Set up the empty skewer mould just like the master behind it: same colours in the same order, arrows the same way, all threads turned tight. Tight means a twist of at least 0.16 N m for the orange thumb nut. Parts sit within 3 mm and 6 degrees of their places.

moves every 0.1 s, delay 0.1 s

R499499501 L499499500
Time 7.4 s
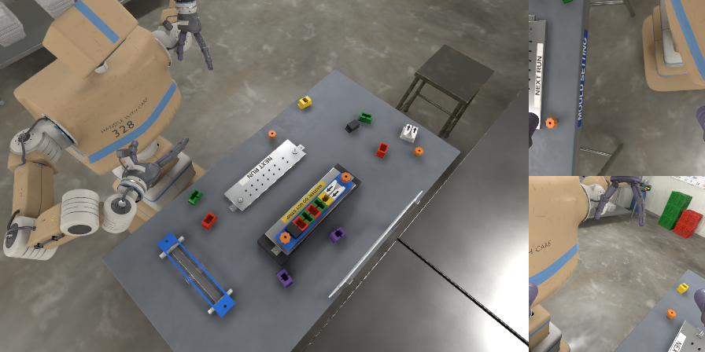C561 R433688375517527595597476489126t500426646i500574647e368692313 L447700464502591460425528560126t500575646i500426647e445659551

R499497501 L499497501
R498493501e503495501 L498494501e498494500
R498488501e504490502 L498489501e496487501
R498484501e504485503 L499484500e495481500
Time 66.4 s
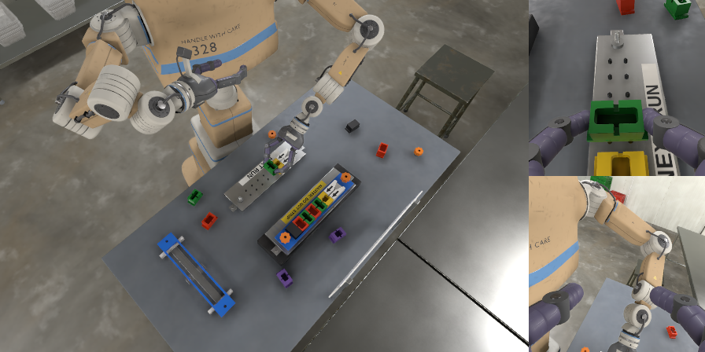C561 R482644398555527579583476450055t500464646i500535647e402649371 L509751395445564446429500571034t500526645i500475646e580679470

hold
hold
hold
L501499502
hold
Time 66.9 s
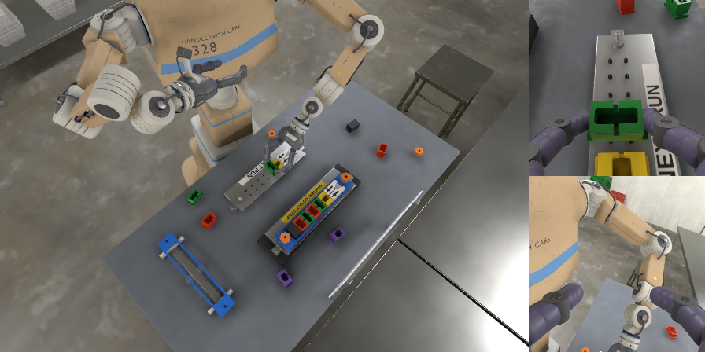C561 R482644398555527579583476450055t500464646i500535647e402649371 L509751395445564446429500571034t500526645i500475646e580679471

hold
hold
L499500503
L498502504499500499500
L499506503
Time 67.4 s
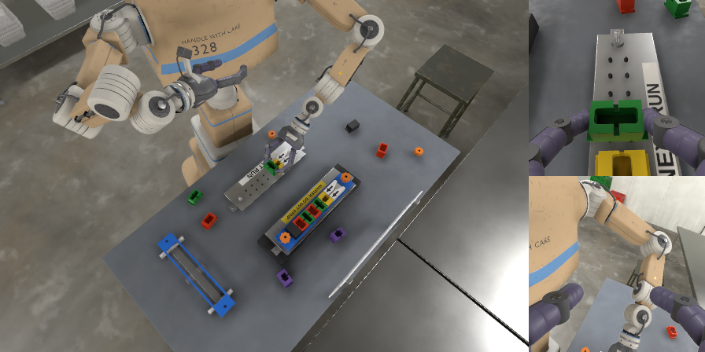C561 R482644398555527579583476450055t500464646i500535647e402649371 L509752396445564446429500571034t500526645i500475646e581680471

L500509502
L501510502
L502510503
L502508503
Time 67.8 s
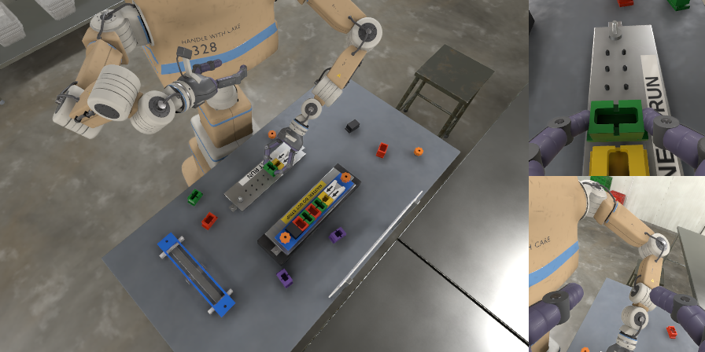C561 R482644398555527579583476450055t500464646i500535647e402649371 L509757397446564445429501571034t500526645i500475646e580683472

L501506502
L500506502e497502498
L500505501e497502498
L500502501e498501498
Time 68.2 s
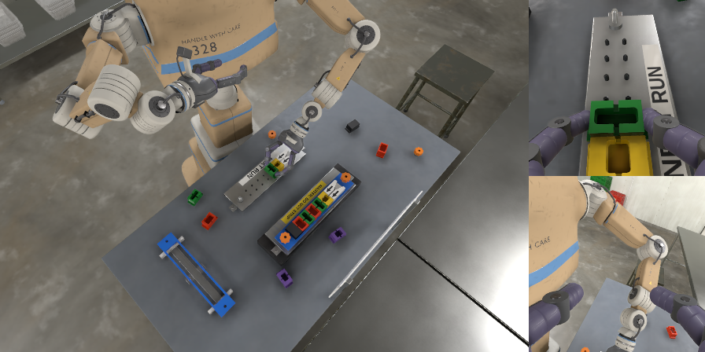C561 R482644398555527579583476450055t500464646i500535647e402649371 L510760397446564445429501571034t500526645i500475646e579684472

hold
L500500501500499500500
hold
L500500502500500500500
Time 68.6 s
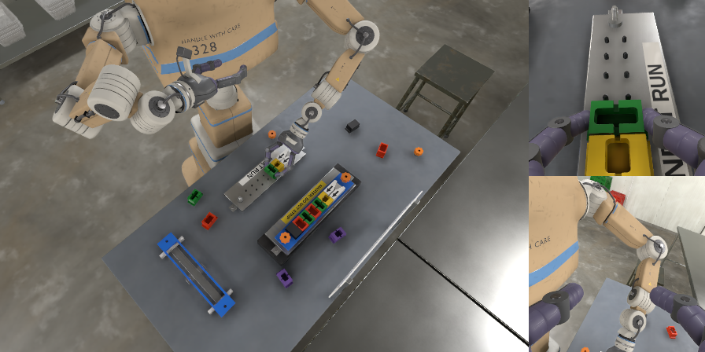C561 R482644398555527579583476450055t500464646i500535647e402649371 L510760397446564445429501570034t500526645i500475646e579684472

hold
R499501501500501500500 Lt500476491i500536484
R495512497499506501500e485513500 Lt500492498i500513497
R491525493498511503500e470522500 Lt500501500i500499500
R488533490498514504500e461524503 L499500501501500499500t500503500i500497500
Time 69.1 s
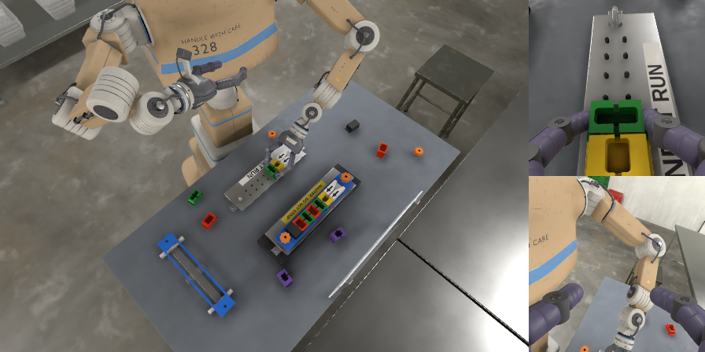C561 R481649396561529574579477443055t500464646i500535647e395654371 L510760397446563445429501571037t500527645i500473646e579684472

R488536488499516504500e458524507 Lt500505500i500496500
R488538488499517504500e461526510 L500499501t500508500i500492500
R488537488499517504500 L501496501t500508500
R489538488499517505500 L506483501499497500500t500505500
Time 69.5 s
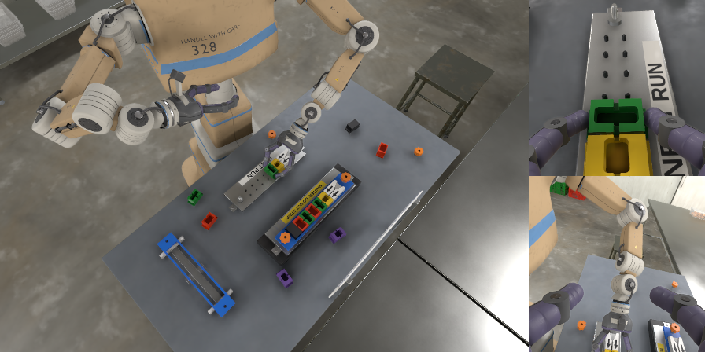C561 R477664391573533559567480428055t500464646i500535647e378665375 L510760397446564446429500571048t500533645i500468646e579684471

R489537488499517505500 L512469500499494501500t500502501
R489537488500517505500 L521461499500490501500
R489537489500517505500 L529460498500486500500e517475512
R489537488500517505500 L538468497500484500500
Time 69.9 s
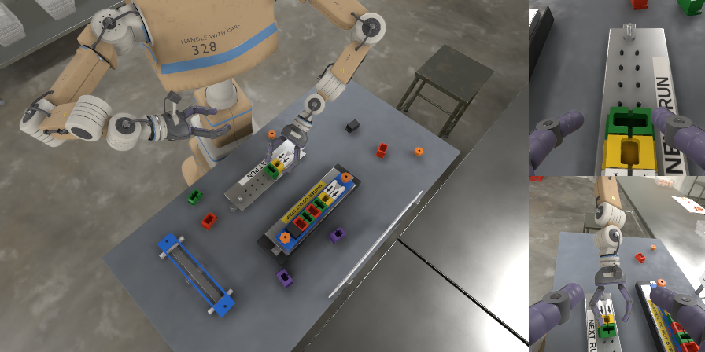C561 R472680384583539539548484414055t500464646i500536647e365672383 L516748396452564440422500562055t500536646i500465646e585676476

R489537488500517505500 L546477496500484500500
R490537488501517504500 L548484495501485500500
R490538488501517504500 L546488496501486500500e508502520
R489537487501517505500 L536491497500489500500e505510519
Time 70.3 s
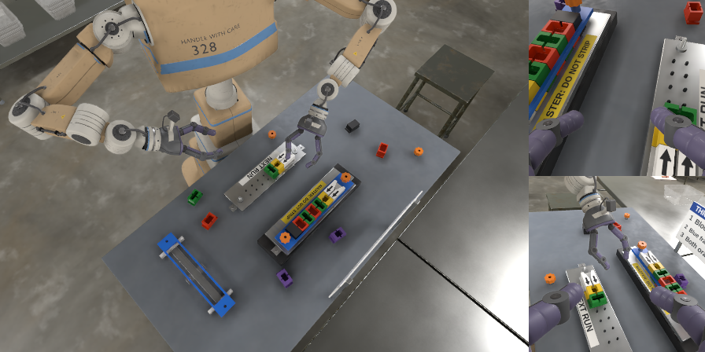C561 R468697378588544519526488404055t500464646i500536647e356674390 L535739393467564431410500543055t500536646i500464646e591672485

R489537487501517505500 L528494499500492500500e503510515
R490537488502517504500 L516496499500495500500e501505507
R490538488502518504500
R489537487502518504500
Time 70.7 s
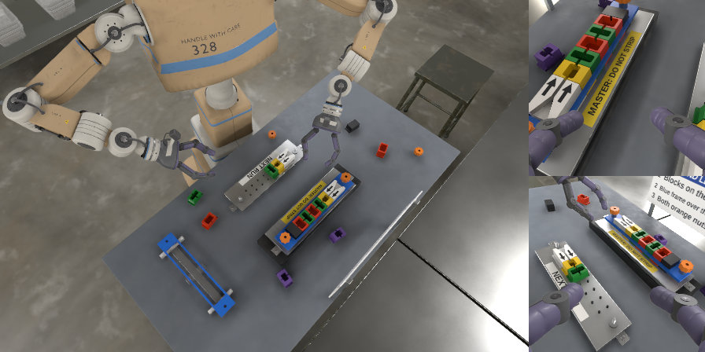C561 R463713372587550499503492400055t500464646i500536647e351675396 L545737392474564428406500533055t500536646i500464646e592675489

R489538487502518504500
R490537488502517504500
R490536488503517503500
R490537487503518503500
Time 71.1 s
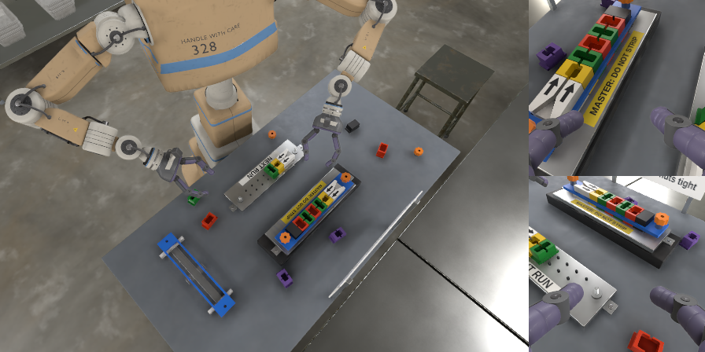C561 R459730365581555479478495403055t500464646i500536647e350681399 L545737392474565428406500533055t500536646i500464646e591675489

R490536487503518503500e506518504
R490536488503517503500
R490535487503517503500
R492529489503514503500
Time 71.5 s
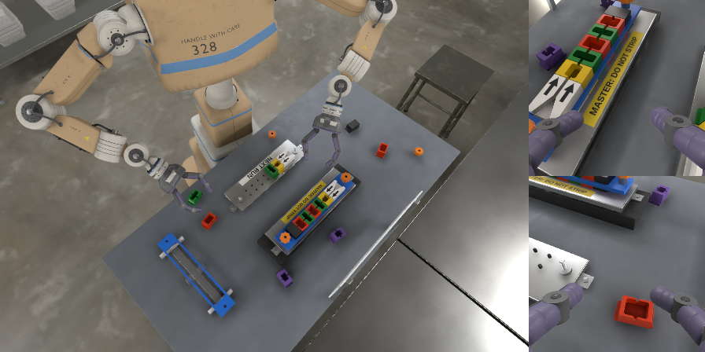C561 R454746359571560463454499411055t500464646i500536647e352689401 L545737392474564428406500533055t500536646i500464646e592675489

R494521492502511502500
R496510496
R498503499500503500500
hold
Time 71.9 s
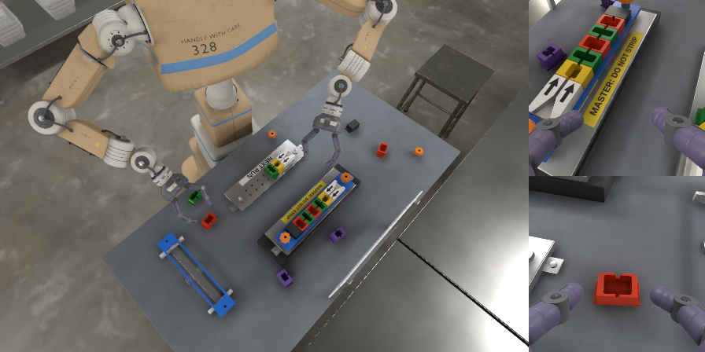C561 R451754355565562456443500418055t500464646i500536647e354693403 L545737392474564428406500533055t500536646i500464646e592675489

hold
hold
hold
R501497501
R502497501 L499499501
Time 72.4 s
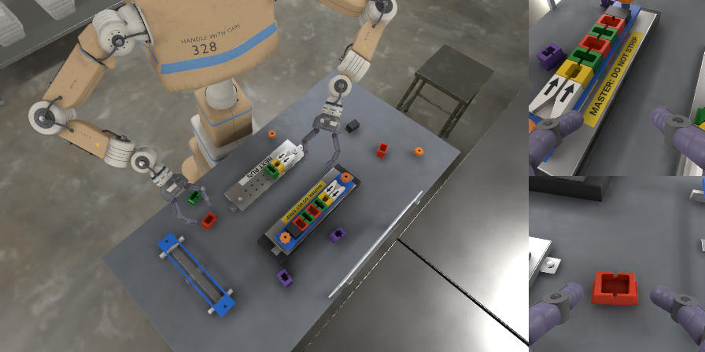C561 R451754355564562455443500418055t500464646i500536647e354693403 L545737392474564428406500533055t500536646i500464646e592675489

hold
hold
hold
R504508498
R508517495
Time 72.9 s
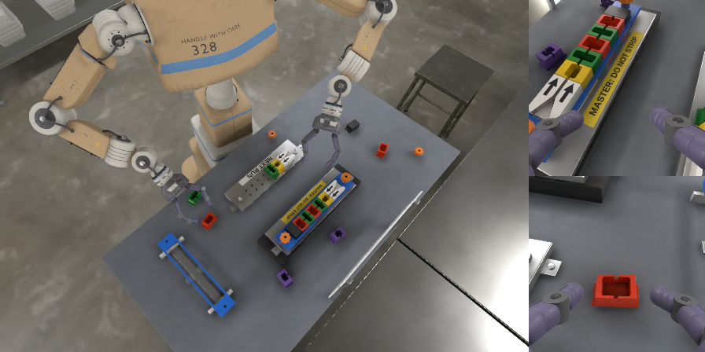C561 R452754355564562455443500418055t500464646i500536647e355694403 L545737392474564428406500533055t500536646i500464646e591675489

R510518495t500507499i500490499
R508515496t500505500i500495500 L500498501
R505508498t500505500i500495500
R502503499t500504500i500496500
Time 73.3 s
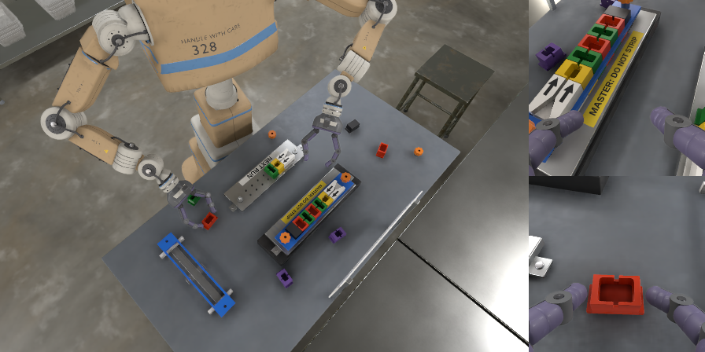C561 R456762352564562455443500418044t500469646i500530646e360700403 L545737392474564428406500533055t500536646i500464646e591675489

Rt500505500i500495500
R500500501
Rt500501500i500498500
Rt500513496i500480494
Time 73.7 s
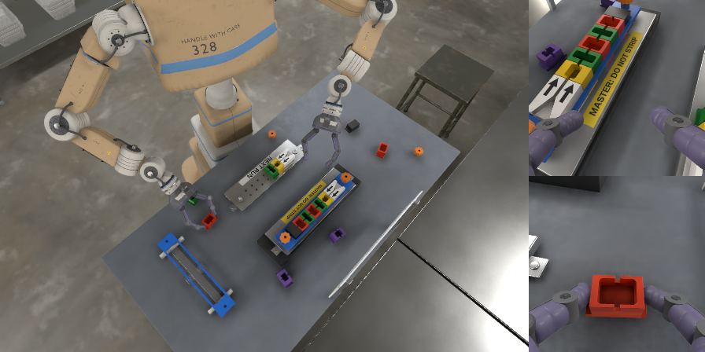C561 R456762352564562455443500418039t500472646i500528647e360700403 L545737392474564428406500533055t500536646i500464646e591675489

R500497502500499500500t500525491i500463484
R503487504500496500500t500532485i500455475
R507476506499492500500i500456476
R510473508500487500500t500533485i500455475
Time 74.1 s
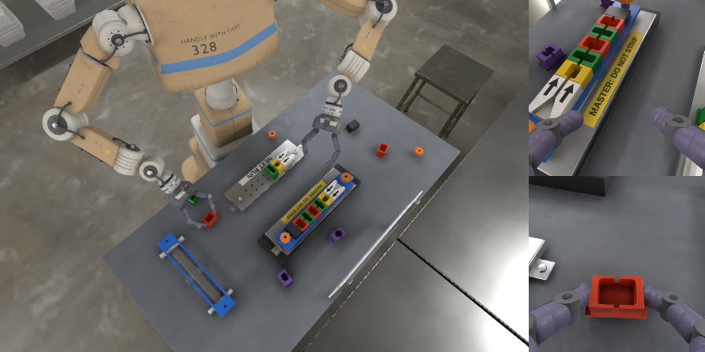C561 R458758353567562459448500415034t500474645i500525646e359698401 L545737392474564428406500533055t500536646i500464646e591675489

R512474510500484500500
R515479513500482500500t500532486
R518485515500482500500
R520489517500482500500
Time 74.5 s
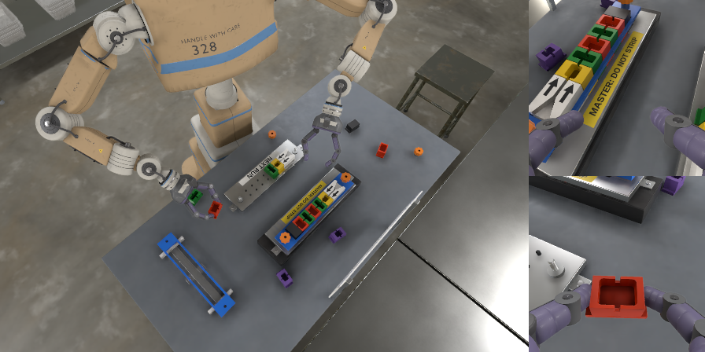C561 R464750358575562476470499405034t500475645i500526646e361694396 L545737392474564428406500533055t500536646i500464646e591675489

R521492518500481500500
R521495519501481500500
R522497518501481500500
R522498518500481500500
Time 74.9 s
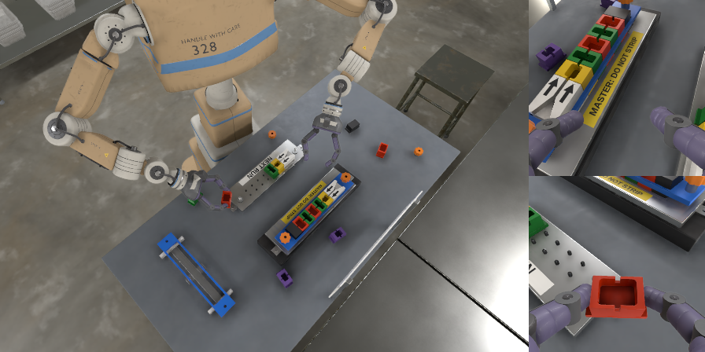C561 R474748366579562498497500400034t500475645i500526646e369694391 L545737392474564428406500533055t500536646i500464646e591675489

R522498519500482500500e528499485
R522498518500482500500
R523498518500481500500
R523499518500482500500
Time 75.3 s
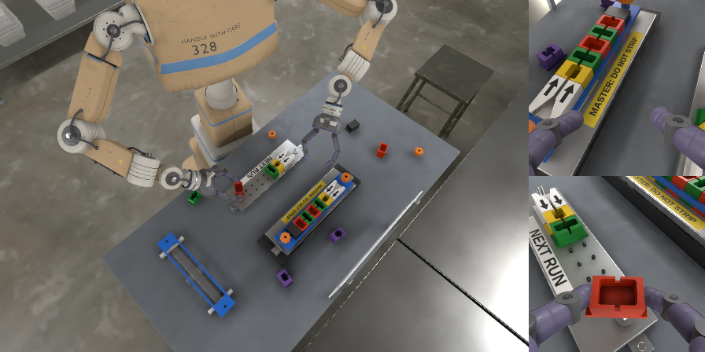C561 R485748375576562521527500404034t500475645i500526646e381694385 L545737392475564428406500533055t500536646i500464646e591675489

R522499518500482500500
R522499519500482500500
R523500519500482500500
R523501519500482501500
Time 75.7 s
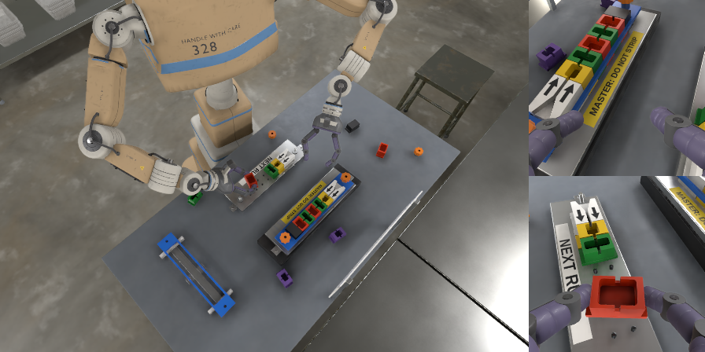C561 R493748382569561538548500412034t500475645i500526646e397692381 L545737392474564428406500533055t500536646i500464646e591675489

R522503519500481501500
R520505517499483500500
R516507514499486500500
R509505509499491500500
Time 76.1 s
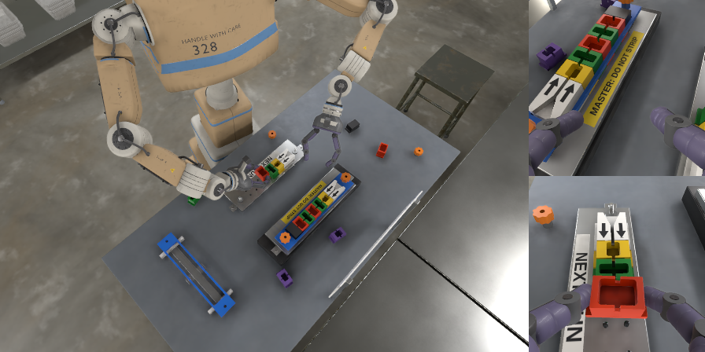C561 R502751389557562554569500427034t500475645i500526646e418687380 L545737392474564428406500533055t500536646i500464646e591675489

hold
hold
hold
R498498501
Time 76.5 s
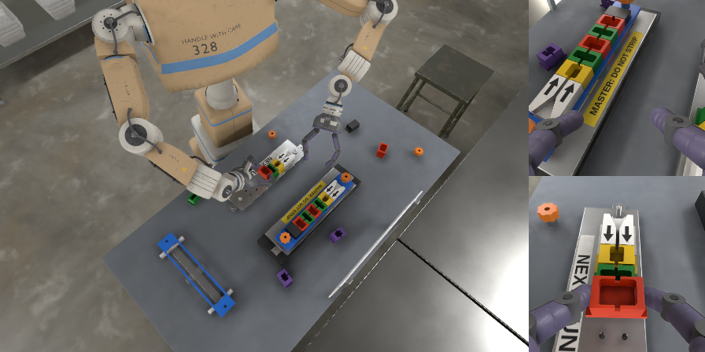C561 R502752389556562555571499429034t500475645i500526646e421686380 L545737392474564428406500533055t500536646i500464646e592675489

R498499501
R498504502500501501500
R499510503
R499512503500501500500
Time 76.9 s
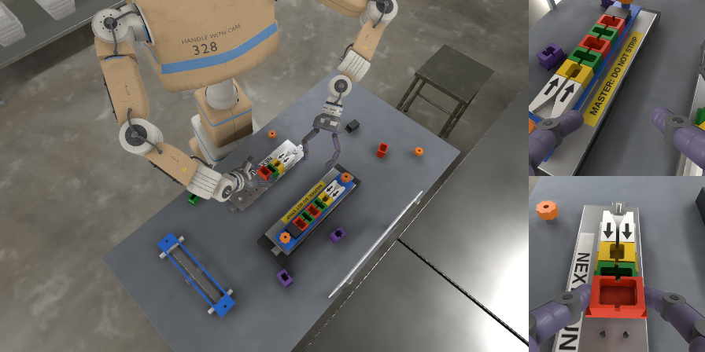C561 R502755390556562555570500429034t500475645i500526646e422687381 L545737392474564428406500533055t500536646i500464646e592675489

R500510503
R500508503
R500506502
R499505502
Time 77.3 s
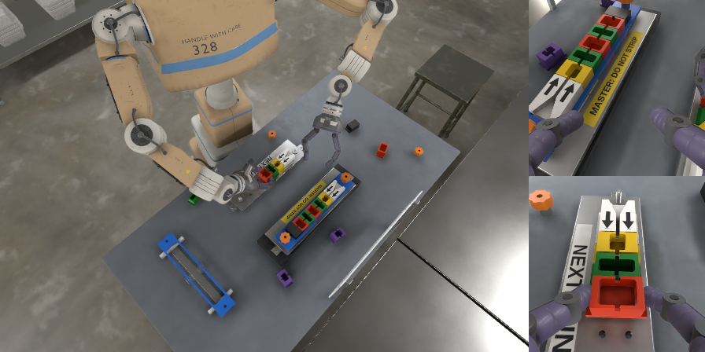C561 R503758390556562555570500428034t500475645i500526646e424689382 L545737392474564428406500533055t500536646i500464646e592675489

R498504502
R498502501
hold
hold
